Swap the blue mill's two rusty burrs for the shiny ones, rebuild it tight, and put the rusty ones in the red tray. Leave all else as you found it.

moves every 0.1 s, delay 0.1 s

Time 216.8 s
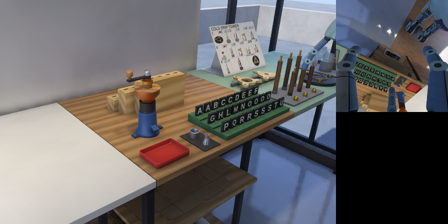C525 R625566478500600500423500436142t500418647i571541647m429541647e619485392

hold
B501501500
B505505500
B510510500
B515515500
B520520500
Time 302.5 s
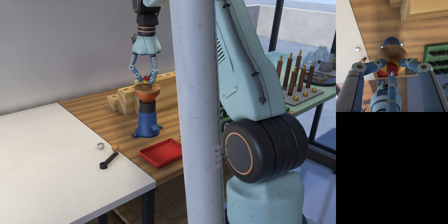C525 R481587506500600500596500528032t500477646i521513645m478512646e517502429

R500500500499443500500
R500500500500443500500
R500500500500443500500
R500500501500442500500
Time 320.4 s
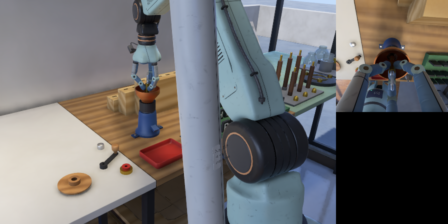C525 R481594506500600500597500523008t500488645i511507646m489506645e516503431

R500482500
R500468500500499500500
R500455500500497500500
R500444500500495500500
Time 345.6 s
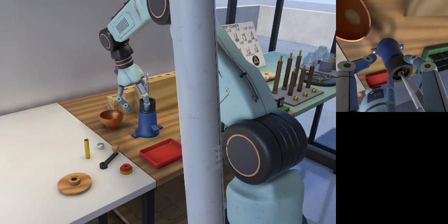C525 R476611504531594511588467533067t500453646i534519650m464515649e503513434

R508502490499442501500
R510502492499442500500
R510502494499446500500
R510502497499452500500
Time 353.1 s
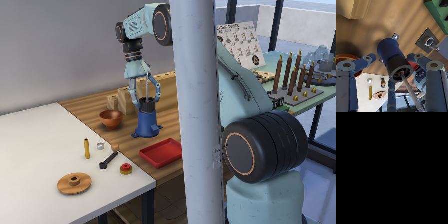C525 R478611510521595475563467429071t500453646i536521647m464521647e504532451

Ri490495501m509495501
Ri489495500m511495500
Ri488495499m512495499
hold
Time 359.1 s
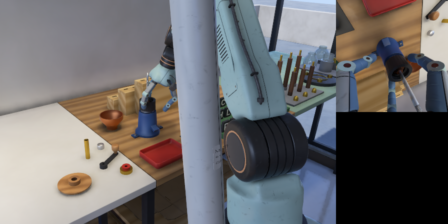C525 R487610504469595511411467531079t500453646i541524646m459523647e524499429

R495500492500541500500
R495500493500537500500
R495499495500533500500
R495499496500530500500
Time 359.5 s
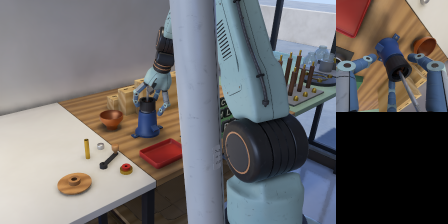C525 R485609501479594526441467573079t500453646i541524646m459523647e522495421

R495500497500528500500
R495500498500527500500
R495500498500528500500
R494500499500529500500
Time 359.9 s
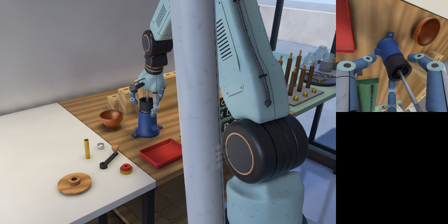C525 R483609500491594532475467591079t500453646i541524646m459523647e519495420

R493499500500531500500
R492499501500535500500
R491499501500540500500
R491499503500544500500
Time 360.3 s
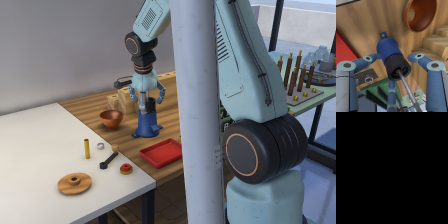C525 R480609500508595531523468592079t500453646i541524646m459523647e514498422

R490499506501551500500
R490499508501556500500
R492499510501557500500
R494500511500558500500
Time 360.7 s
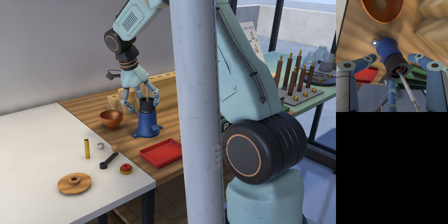C525 R477608503528595516582467547079t500453646i541524646m459523647e505509431

R497500512500557500500
R499499512501558500500
R502499512501556500500
R504500511500554500500
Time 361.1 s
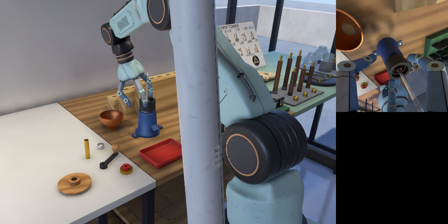C525 R476608507531595490590468470079t500453646i541524646m459523647e502524444

R506500509500546500500
R505500507501534500500
R503499503501519500500
hold
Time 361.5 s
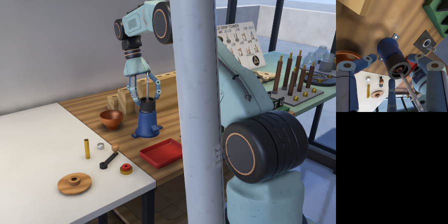C525 R478608510521595476563468429079t500453646i541524646m459523647e505530450

R500500500
hold
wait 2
Ri491495500m509495500
Ri491494501m510495501
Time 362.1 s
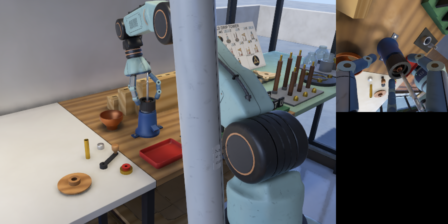C525 R478608510521595476562468429076t500453646i539523647m460522647e505530450

Ri491495501m510495501
Ri491495501m510495500
Ri490495501m511495500
Ri489495500m512495499
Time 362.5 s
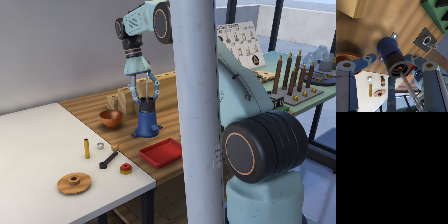C525 R478608510522595476562468429068t500453646i535519649m466519649e505530450

Ri489495499
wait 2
R497502498500487501500
R495502496499472501500
R494502492499459500500
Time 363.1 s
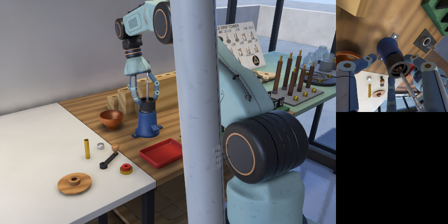C525 R477608509524595479571468438067t500453646i535519650m466517649e503529448

R495502490500449500500
R497502488500443500500
R500501487500441500500
R503501487500440500500
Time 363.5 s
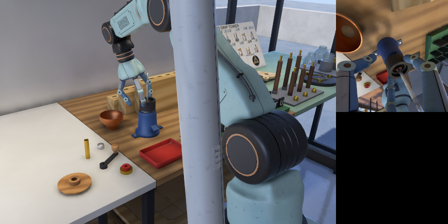C525 R476608505533595501594467504066t500453646i534518650m466516649e503515436

R506502488500441500500
R508502490499442500500
R510502492499442501500
R510502495499448501500
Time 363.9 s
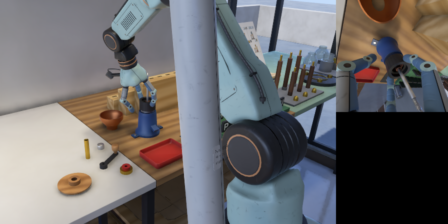C525 R478608501521594525558467575066t500453646i534518650m466515649e511501424

R510502497499452500500
R509502499499459500500
R508502500499464500500
R508502501499467500500
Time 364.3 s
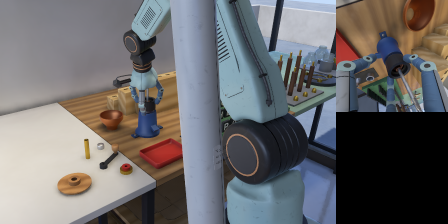C525 R482607500500595533497467594066t500453646i534518650m466515649e518495419

R506503502499471501500
R506502503499472501500
R505502504499473500500
R504502504499472500500
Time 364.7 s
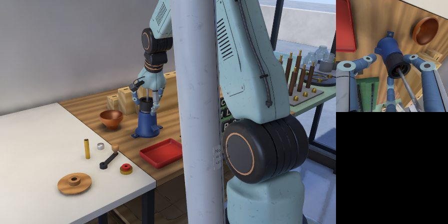C525 R484607500486594530457467584066t500453646i534517650m466515649e522494419

R504502504499470500500
R504502506499467500500
R504502507498463500500
R504502509498457500500
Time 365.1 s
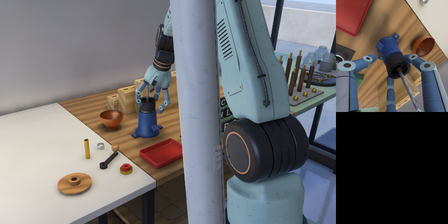C525 R486607502475595520424468556066t500453646i534517650m466515649e524496424

R502502511499452501500
R500502513499447501500
R499502513499446500500
R497502511499454500500
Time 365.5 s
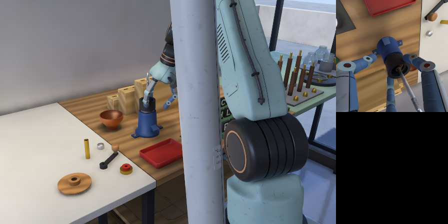C525 R487607506468595498406468490065t500453646i534517650m466515649e524505436

R497502507499466500500
R498500504499480500500
R499498502
R499498500
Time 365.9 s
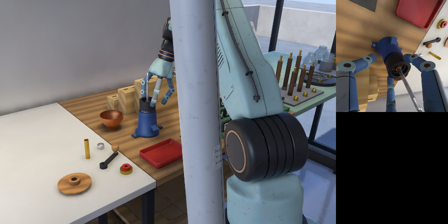C525 R487607508472595484418468452065t500453646i535516650m466515649e523510442

hold
hold
hold
hold
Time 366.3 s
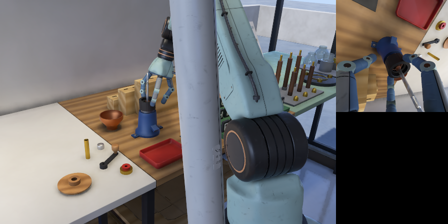C525 R486607508472595484418468452065t500453646i535516650m466515649e523510442

R500494500
R500487500
R501475500500503500500
R501464499500506500500
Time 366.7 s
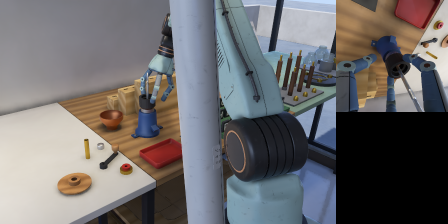C525 R486601508472595485417468454065t500453646i535516650m466515649e523508440

R501451498500510500500
R501443497500513500500
R502441496500515500500
R503446498500516500500
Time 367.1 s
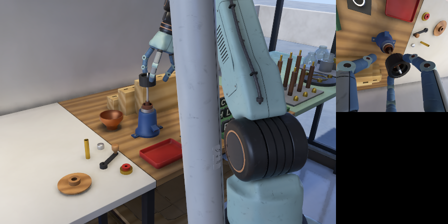C525 R487578507469595490410468470065t500453646i535516650m466515649e526500431

R507460505500514500500
R513477514499512500500
R520501524499514500500
R526519531500517500500
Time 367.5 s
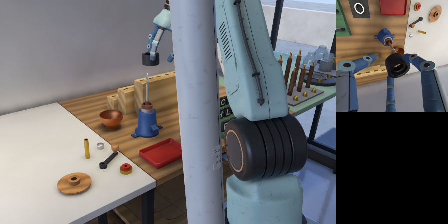C525 R492568513468595496406468490065t500453646i535516650m466515649e528499430

R528533532500519500500
R526543529500521500500
R521552524501521500500
R516557518501521500500
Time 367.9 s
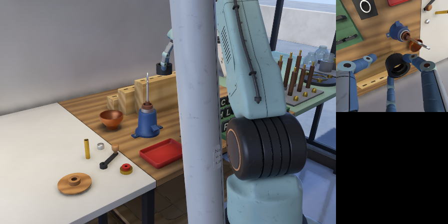C525 R504586526468595506407468518065t500453646i535516650m466515649e531505438

R511559511501520500500
R507561507501519500500
R503563504501517500500
R502561502500515500500
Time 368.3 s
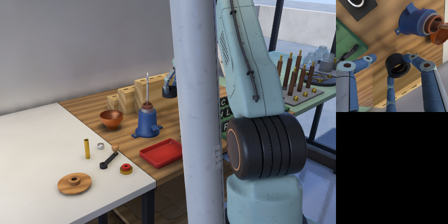C525 R507612530471595515416467543065t500453646i535516650m466515649e531510444

R500552500500511500500
R499542499501508499500
R499527499
R500516499500501500500
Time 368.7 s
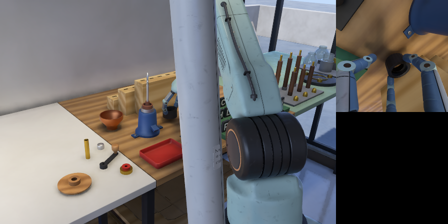C525 R507630530474595518422468553065t500453646i535516650m466515649e529517450

R500507500
hold
hold
hold
hold
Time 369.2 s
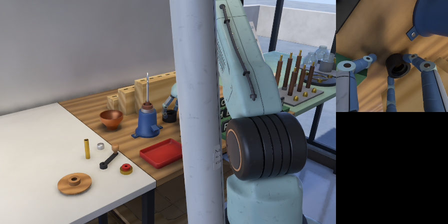C525 R507632530473595518422468553067t500453646i536517650m466516649e529518450

hold
hold
R500501500
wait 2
Ri492499499m508499499
Ri497500500m503500500
Rt500499500i501501500m499501500
Rt500496500i503502500m497502500
Rt500494500i504502499m496503499
Rt500497500i508507497m491507498
Rt500502500i504505497m495506498
Rt500506500i501503498m498503498
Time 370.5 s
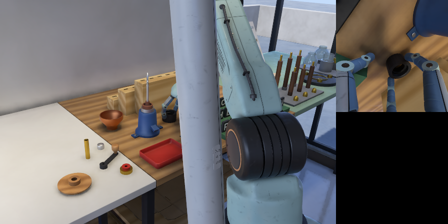C525 R507632530473595518422468553079t500448646i541521648m460521648e529518450

Rt500506500i498501499m501501499
Rm502500499
Ri498500500m501500500
Rm501500500
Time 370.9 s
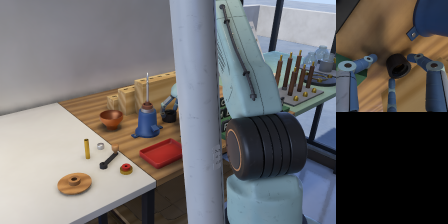C525 R507632530473595518422468553074t500455646i539523647m461523647e529518450

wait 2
R500498500
R500491499
R500482497
R497472488501500501500
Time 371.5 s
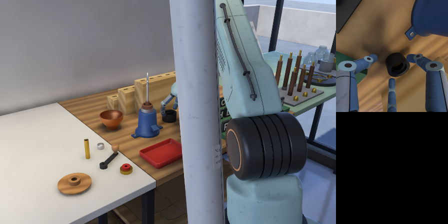C525 R507628529473595518422468553074t500455646i539523647m461523647e529516449

R493465476501500502500
R489463463501500502500
R486464455501500502500
R483468453502500503500
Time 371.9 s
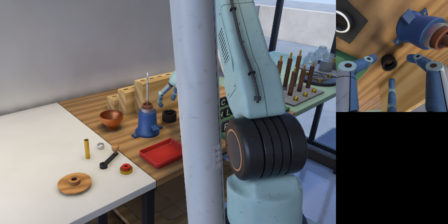C525 R503613515471593521423464553074t500455646i539523647m461523647e529501433

R480472456501500503500
R475480468500499502500
R470489482500499502500
R470498497
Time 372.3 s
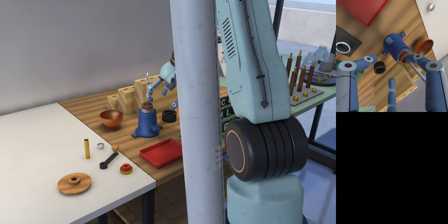C525 R492604501468592523424460552074t500455646i539523647m461523647e527493419

R473504506500500501500
R483509507
R494510503
R499507501
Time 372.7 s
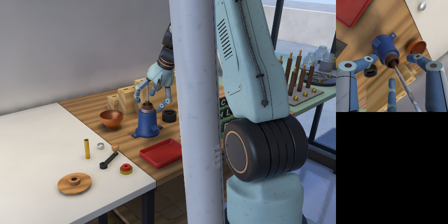C525 R485607503467592523424460552074t500455646i539523647m461523647e524496423

hold
hold
hold
hold
R501505500t500505500i496497500m504498500
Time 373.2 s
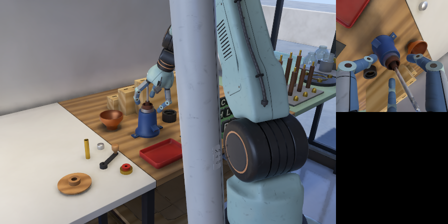C525 R485607503467592523424460552074t500455646i539523647m461523647e524496423

R502510500501500501500
R501512501t500505500i496497500m504497500
R500510501500500500500t500501500i498499500m501499500
R500506500t500508499i490495498m510494498
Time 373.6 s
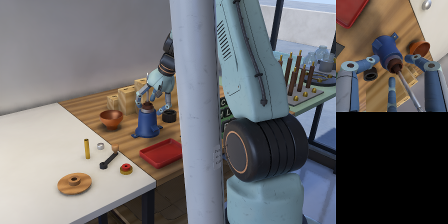C525 R485612504466591523425459551064t500460646i535520647m465520647e524497426

Rt500502500i498499500m502499500
Rt500510498i488493497m512493497
R500500500t500498501i503502501m498502501
Rt500497501i504502501
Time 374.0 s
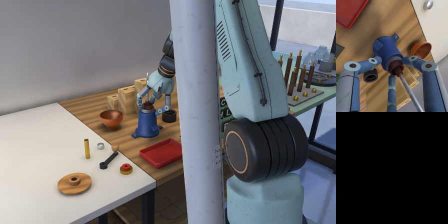C525 R485612504466591523425459551047t500467646i527516645m473516645e524497426

hold
hold
hold
Ri491495500m509494500
Ri493496502m506496502
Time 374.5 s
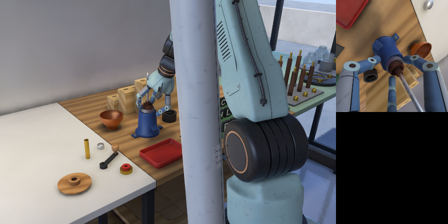C525 R485612504466591523425459551056t500463647i531518647m469518647e524498426

Ri493496502m506496502
Ri493496502m507496502
Ri492496501m509495500
Ri492496501m509495500
